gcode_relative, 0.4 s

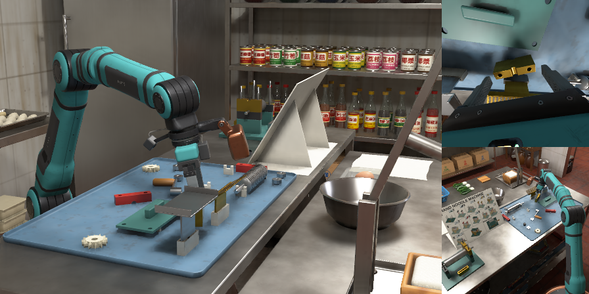R 874 -380 67, 19 9 -98, -44 90 0, 105. Base. Camera 1487 -1485 495, -44 87 -25, 89 45 0

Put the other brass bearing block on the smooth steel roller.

G91 G1 X0.5 Y-0.2 Z-12.1
